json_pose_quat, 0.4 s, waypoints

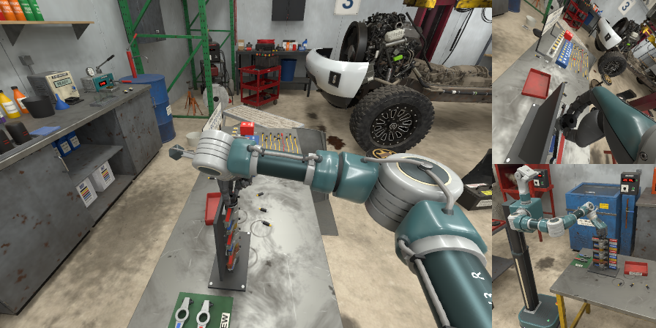R 602 40 1108, 1 0 -100, 95 -31 1, 23, tips 15 21 125, 24 59 126, 7 60 126, -10 40 66, -21 39 59. Base. Camera 145 -2 1509, 84 0 -55, 0 -100 0
{"arm": {"position": [0.602, 0.040, 1.108], "rotation": [0.002, 0.810, 0.587, 0.003], "gripper": 0.023, "thumb": [0.015, 0.021, 0.125], "index": [0.024, 0.059, 0.126], "middle": [0.007, 0.060, 0.126], "ring": [-0.010, 0.040, 0.066], "little": [-0.021, 0.039, 0.059]}, "base": [0.000, 0.000, 0.000]}

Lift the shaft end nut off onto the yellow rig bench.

{"arm": {"position": [0.600, 0.044, 1.108], "rotation": [0.001, 0.767, 0.642, 0.003], "gripper": 0.007, "thumb": [0.016, 0.035, 0.121], "index": [0.022, 0.049, 0.123], "middle": [0.005, 0.053, 0.122], "ring": [-0.010, 0.040, 0.061], "little": [-0.021, 0.039, 0.055]}}
